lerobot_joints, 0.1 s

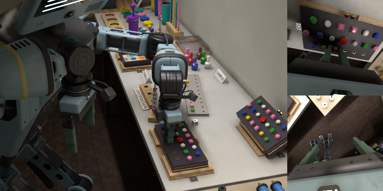R joints 24 118 34 131 -52 89 -129, 332 -314 260, 0 0 -100, 0 -100 0, 110. L joints 114 13 -85 91 83 -94 104, 497 5 54, 0 0 -100, 45 -90 0, 22. Torso joints 353. Base. Camera 670 -1060 827, -21 84 -50, 97 24 0
{"right_j1.pos": 23.9, "right_j2.pos": 118.2, "right_j3.pos": 34.1, "right_j4.pos": 130.6, "right_j5.pos": -52.4, "right_j6.pos": 89.5, "right_j7.pos": -129.3, "right_grip.pos": 100, "left_j1.pos": 113.6, "left_j2.pos": 13.0, "left_j3.pos": -84.7, "left_j4.pos": 91.2, "left_j5.pos": 83.0, "left_j6.pos": -93.9, "left_j7.pos": 104.1, "left_grip.pos": 20, "t1.pos": 353.5, "forward.pos": 0.0, "left.pos": 0.0, "turn_left.pos": 0.0}

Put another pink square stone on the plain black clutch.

{"right_j1.pos": 23.9, "right_j2.pos": 118.2, "right_j3.pos": 34.0, "right_j4.pos": 130.6, "right_j5.pos": -52.4, "right_j6.pos": 89.5, "right_j7.pos": -129.3, "right_grip.pos": 100, "left_j1.pos": 113.8, "left_j2.pos": 13.0, "left_j3.pos": -84.6, "left_j4.pos": 91.2, "left_j5.pos": 83.2, "left_j6.pos": -94.1, "left_j7.pos": 104.1, "left_grip.pos": 26, "t1.pos": 353.5, "forward.pos": 0.0, "left.pos": 0.2, "turn_left.pos": 0.0}
